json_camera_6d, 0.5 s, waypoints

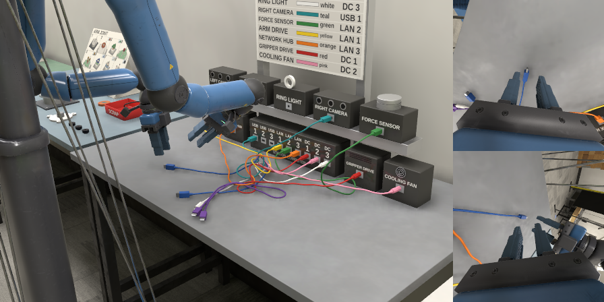R -89 -35 1548, -72 59 37, -68 -50 -54, 26. L -199 -7 1610, 18 93 33, 34 -38 86, 34. Base. Camera 654, -5 -93 -38
{"right": {"position": [-0.089, -0.035, 1.548], "rotation": [0.132, 0.636, -0.761, -0.681, -0.500, -0.536], "gripper": 0.026}, "left": {"position": [-0.199, -0.007, 1.610], "rotation": [-0.923, 0.047, 0.382, 0.338, -0.376, 0.862], "gripper": 0.034}, "base": [0.000, 0.000, 0.000]}

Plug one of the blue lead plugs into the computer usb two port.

{"right": {"position": [-0.090, -0.035, 1.547], "rotation": [0.136, 0.635, -0.760, -0.679, -0.499, -0.539], "gripper": 0.026}, "left": {"position": [-0.191, 0.002, 1.604], "rotation": [-0.921, 0.053, 0.386, 0.341, -0.369, 0.865], "gripper": 0.034}, "base": [0.000, 0.000, 0.000]}
